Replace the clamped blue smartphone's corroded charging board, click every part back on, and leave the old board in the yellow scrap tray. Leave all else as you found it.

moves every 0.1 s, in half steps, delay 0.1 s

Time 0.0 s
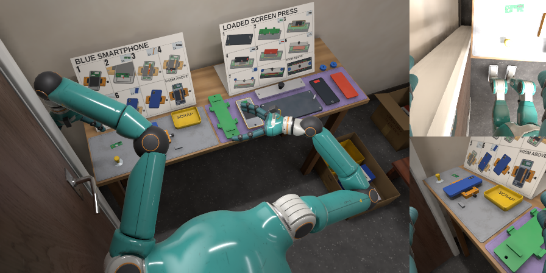C558 R534736413406523526528507596126t500425646i512574647m488574647e634762353 L402722390500600500594500535126t500575645i512426647m488426647e467687361

hold
B500498500
B501494500
B502488500
B502481500
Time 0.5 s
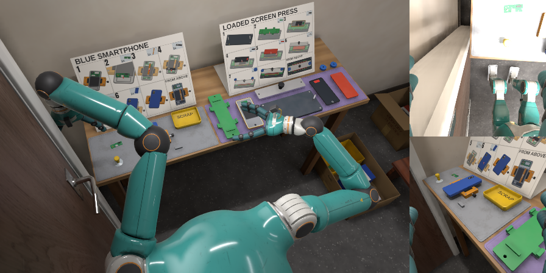C558 R534736413406523526528507596126t500425646i512574647m488574647e635762353 L402722390500600500594500535126t500575645i512426647m488426647e468687361

B502476500
B503472500
B504468500
B504466500
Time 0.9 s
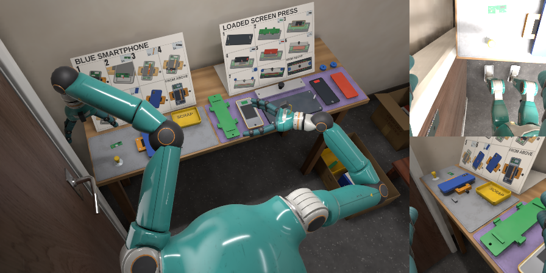C558 R545736418406523526528507596126t500425646i512574647m488574647e644762358 L413722395500600500594500535126t500575645i512426647m488426647e476687366

B504465500
B504465500
B504466500
B504468500
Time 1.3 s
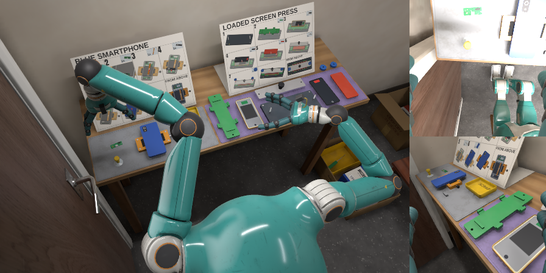C558 R559736425406523526528507596126t500425646i512574647m488574647e658762364 L427722402500600500594500535126t500575645i512426647m488426647e490687372

B504471500
B503476499
B502481499
B502486500
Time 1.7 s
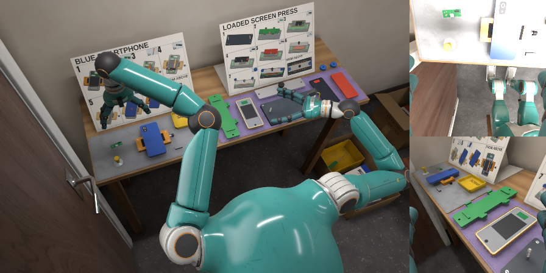C558 R570736431406523526528507596126t500425646i512574647m488574647e669762370 L438722408500600500594500534126t500575645i512426647m488426647e501687378

B501492501
hold
hold
hold
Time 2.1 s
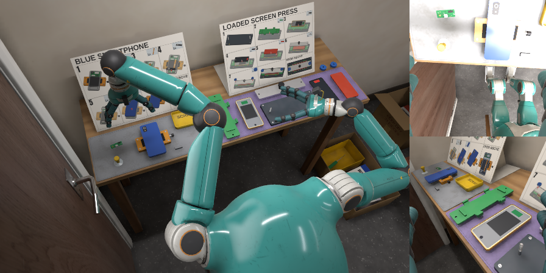C558 R572736432406523526528507596126t500425646i512574647m488574647e673762372 L440722409500600500594500535126t500575645i512426647m488426647e505687380

hold
hold
L499500498498500501500
L495500483492496507500
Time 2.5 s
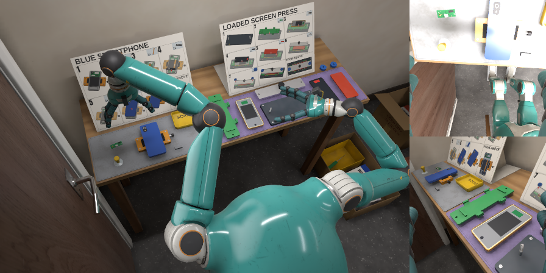C558 R572736432406523526528507596126t500425646i512574647m488574647e672762372 L440722409500600500594500535126t500575645i512426647m488426647e505687380

L488496460479488521500
L486488433464480534500
L492472414455472543500e540560515
L506454406453468550500e548570512
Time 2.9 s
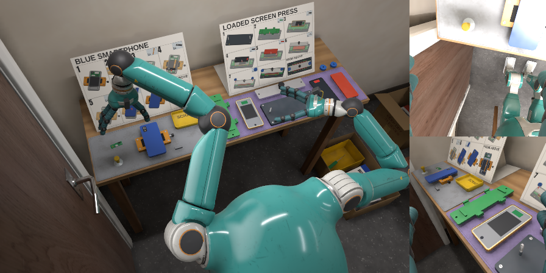C558 R572736432406523526528507596126t500425646i512574647m488574647e672762372 L437720398483597481587524542126t500575645i512426647m488426647e509692381

L522442407453468552500e549572508
L535440418458472548500
L539448438468476537500
L530462461479484525500
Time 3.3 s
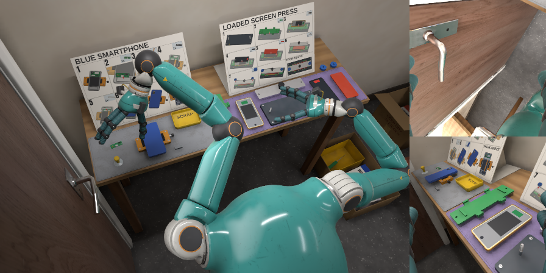C558 R572736432406523526528507596126t500425646i512574647m488574647e672762372 L442707379459575447561565545126t500575645i512426647m488426647e519706383

L516482483487492512500
hold
hold
L500500500
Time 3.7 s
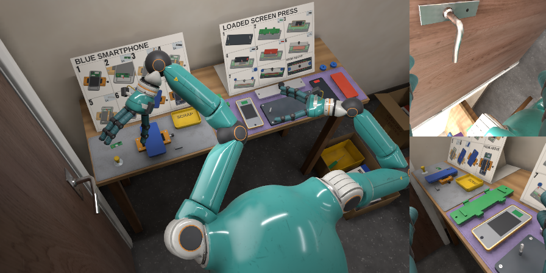C558 R572736432406523526528507596126t500425646i512574647m488574647e672762372 L445704375457567440553573543126t500575645i512426647m488426647e523710382

hold
L498502501503500501500
L491506505508506500500
L482508510513510500500
L474508512514514506500
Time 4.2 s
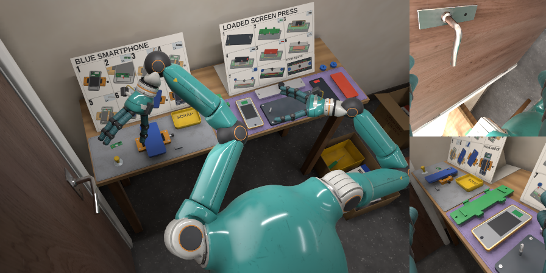C558 R572736432406523526528507596126t500425646i512574647m488574647e672762372 L443704376455569443554572544126t500575645i512426647m488426647e523710382

L470508511516516512500
L473506506512514517500
L475502499506510521500e511532501
Re500500500 L480502498501508525500e508552504
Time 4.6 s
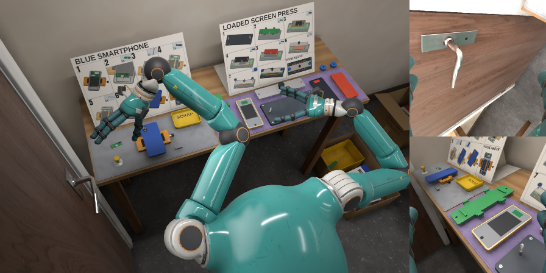C558 R572736432406523526528507596126t500425646i512574647m488574647e672762372 L437706378443569455552573546126t500575645i512426647m488426647e524711381

L486502496497506530500e508570504
L494504494494504533500e496594508
L501506491490502535500e487616504
L510512493487502533500e479624498
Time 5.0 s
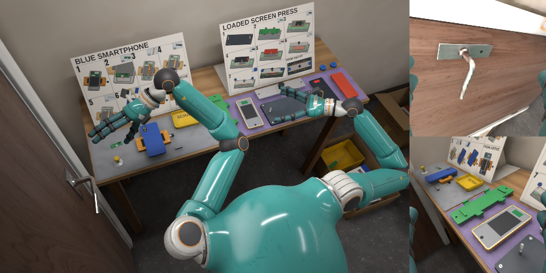C558 R572736432406523526528507596126t500425646i512574647m488574647e672762372 L434706377430556456538582543126t500575645i512426647m488426647e525726383

L517516495485502534500e479622488
L522524497483502534500e480626475
L525528499483502534500e482620464
L529536497483504533500e487618452
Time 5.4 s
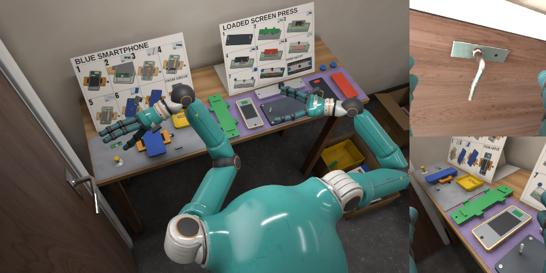C558 R572736432406523526528507596126t500425646i512574647m488574647e672762372 L437709376417531453516593533126t500575645i512426647m488426647e521753380

L530542497483508533500e486618440
L533550498482510531500e479616427
L535558498482512529500e474612416
L534564496479516525500e466608404
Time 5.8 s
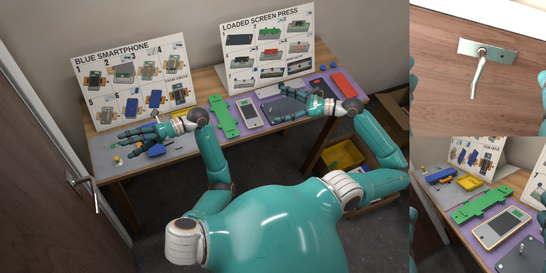C558 R572736432406523526528507596126t500425646i512574647m488574647e672762372 L445718376409500458492598519126t500575645i512426647m488426647e518778367

L534570494477518522500e455602397
L533576492479520519500e439592391
L532582488478524515500e431580385
L529586485475526508500e454562378
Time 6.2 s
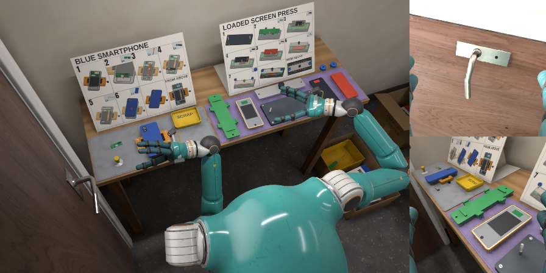C558 R572736432406523526528507596126t500425646i512574647m488574647e672762372 L453734375406479474477597505126t500575645i512426647m488426647e508800344

L524588484475526501500
L522586485476526497500
L521586485477526493500
L518586484477526488500
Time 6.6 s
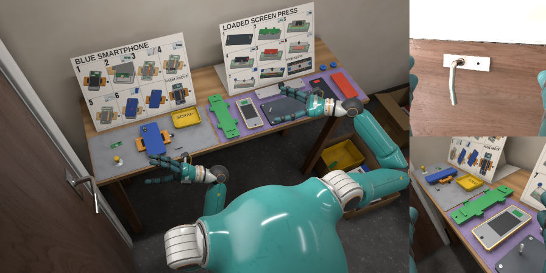C558 R572736432406523526528507596126t500425646i512574647m488574647e672762372 L458753372403476499476597491126t500575645i512426647m488426647e502811317

L516584485476524484500
L514582485475522480500
L513582488475520479500
L513580488476518478500e501488437
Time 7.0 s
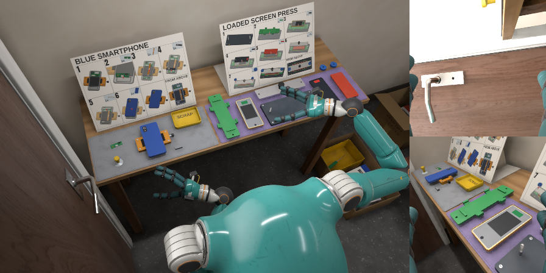C558 R572736432406523526528507596126t500425646i512574647m488574647e672762372 L461769369402487517484596479126t500575645i512426647m488426647e503811295

L514580490478516475500e502488445
L514580490477514474500e508486451
L516580491477512472500e512486459
L516578491477512472500
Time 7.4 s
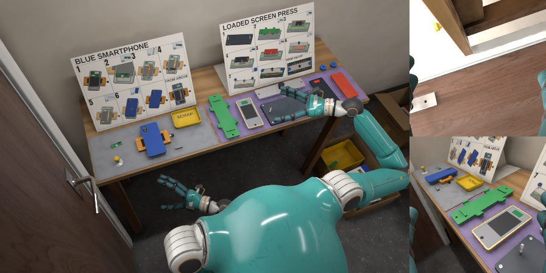C558 R572736432406523526528507596126t500425646i512574647m488574647e672762372 L465789367406512531499592462126t500575645i512426647m488426647e503808282

L516578491477510472500
L518578490477510472500
L520576492476510470500
L520574492478508469500e513492488
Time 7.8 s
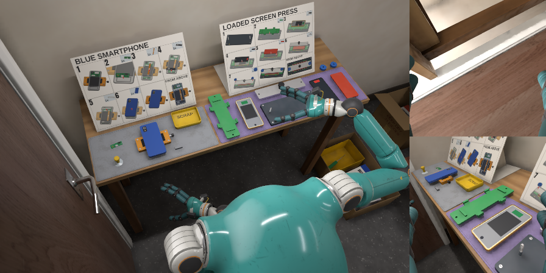C558 R572736432406523526528507596126t500425646i512574647m488574647e672762372 L469807365413536533514583445126t500575645i512426647m488426647e506805275

L523572493480508469500e510494493
L525572492480508469500e502498499
L525566492480506469500e497502505
L522552495483504474500
